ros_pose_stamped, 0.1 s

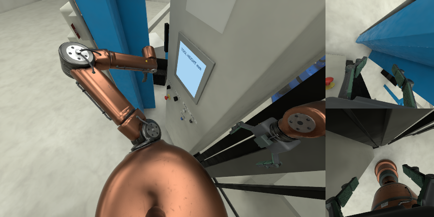R 431 25 1190, 0 0 -100, 0 -100 0, 138. L 205 780 1089, -14 47 -87, 8 88 46, 86. Camera 54 64 1694, 23 49 -84, 91 -42 0
right_pose: {position: {x: 0.4310, y: 0.0248, z: 1.1904}, orientation: {x: -1.000, y: 0.000, z: 0.001, w: 0.001}}
right_gripper: {position: 0.1380}
left_pose: {position: {x: 0.2054, y: 0.7795, z: 1.0887}, orientation: {x: -0.022, y: -0.967, z: -0.241, w: 0.076}}
left_gripper: {position: 0.0861}

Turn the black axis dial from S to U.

right_pose: {position: {x: 0.4310, y: 0.0246, z: 1.1903}, orientation: {x: -1.000, y: 0.000, z: 0.001, w: 0.001}}
left_pose: {position: {x: 0.2067, y: 0.7823, z: 1.0698}, orientation: {x: -0.061, y: -0.945, z: -0.311, w: 0.085}}
left_gripper: {position: 0.0756}
